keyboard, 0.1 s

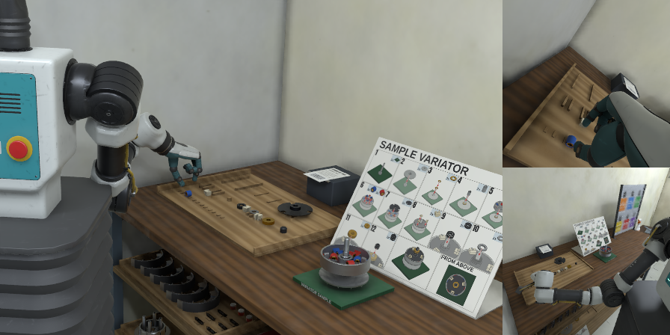R -150 699 1929, 16 98 12, 80 -20 57, 14, tips 15 26 124, 16 68 125, 6 43 74, -10 40 66, -21 39 60. Base. Camera 761, 1 32 95, 100 -4 0

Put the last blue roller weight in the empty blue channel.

> f9 x1 thumb 0 2 0 index 0 -2 0
